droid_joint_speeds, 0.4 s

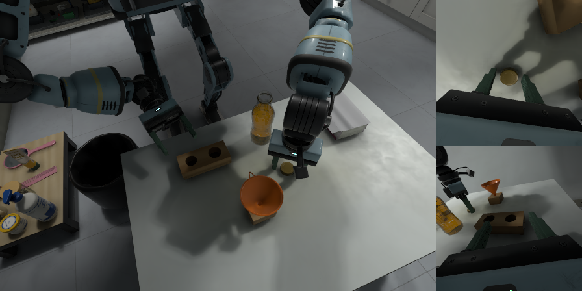R joints 91 32 -124 109 -48 -85 -61, 468 -104 64, 95 25 -21, 25 -97 0, 80. L joints 101 17 -83 58 66 -73 3, 629 142 14, 0 0 -100, -64 -76 0, 54. Torso joints 163. Base. Camera 862 -95 565, -56 14 -82, 35 93 -8

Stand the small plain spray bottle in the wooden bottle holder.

[0.00, 0.00, 0.00, 0.00, 0.00, 0.00, 0.00, 0.27, 0.14, 0.19, 0.01, 0.39, 0.10, -0.21, -0.58, 0.51, 0.000, 0.000, 0.000, 0.000]
